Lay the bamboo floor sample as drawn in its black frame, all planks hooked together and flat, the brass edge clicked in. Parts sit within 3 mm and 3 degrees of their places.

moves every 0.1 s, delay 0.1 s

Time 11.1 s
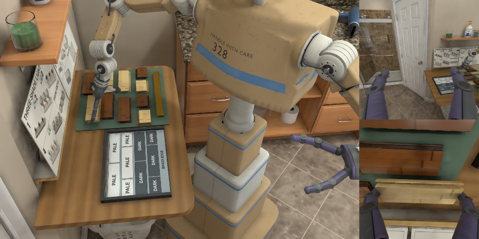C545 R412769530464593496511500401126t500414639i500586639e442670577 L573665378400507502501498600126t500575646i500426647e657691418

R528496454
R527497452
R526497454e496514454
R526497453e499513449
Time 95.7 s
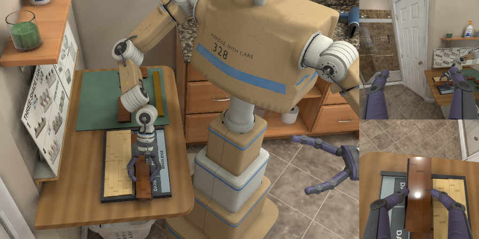C545 R470767439493588452401487490043t500471646i500531646e455692524 L573665377400507502501498600126t500575646i500426647e657691418

hold
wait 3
R499499502
hold
hold
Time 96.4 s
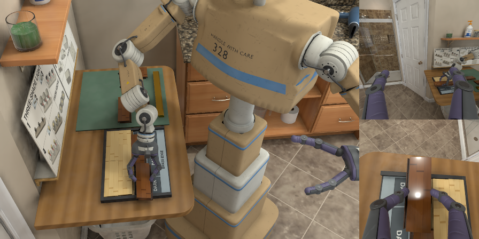C545 R470767439493587452401486490043t500471646i500531646e455692525 L573665377400507502501498600126t500575646i500426647e657691418

R500498502
hold
R499499502
R497502502e503504501
R495506503e504506503
R494507504500499501500e504507503
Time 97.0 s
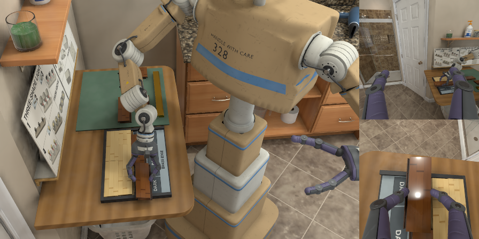C545 R469768440493588452401486490043t500471646i500531646e455694526 L573665377400507502501498600126t500575646i500426647e657691418

R494506504e503506503
R496503506e502506505
R498501509e501505507
R499499510e501505508
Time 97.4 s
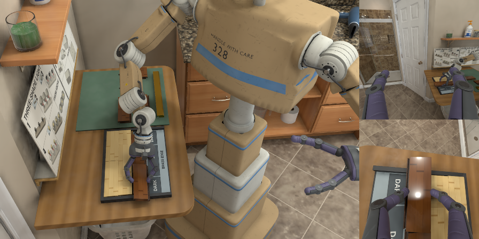C545 R467770441492588452402486489043t500471646i500531646e456696529 L573665377400507502501498600126t500575646i500426647e657691418

R499499510e501504508
R499498510e500503507
R499499511
R499499511
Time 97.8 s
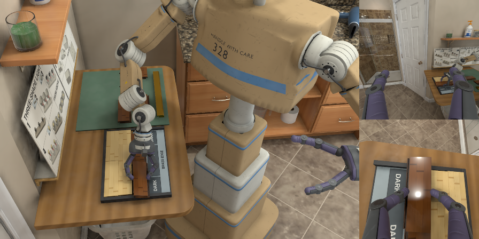C545 R466770445492588452402486489043t500471646i500531646e455698533 L573665377400507502502498600126t500575646i500426647e657691418

R499499510
R499498510
R499499510
R500500507501500500500
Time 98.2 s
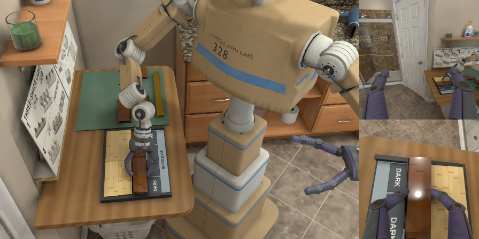C545 R466770449492587452402485489043t500471646i500531646e454698536 L573665377400507502502498600126t500575646i500426647e657691418

R500501504503500500500
R499501501503500500500
R500502501503500500500
R500502501502500500500
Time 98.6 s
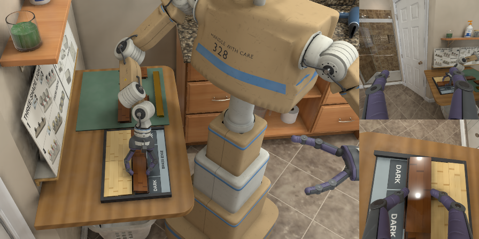C545 R466771450492589455402486489043t500471646i500531646e455698534 L573665377400507502501498600126t500575646i500426647e657691418

R500501501
R500500501501500500500
hold
hold
